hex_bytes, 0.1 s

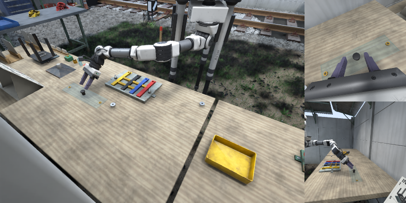R -410 547 707, -53 68 -50, -69 0 72, 52. Base. Camera 615, 0 70 72, 100 0 0

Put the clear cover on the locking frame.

7E780484C800800800866800800800
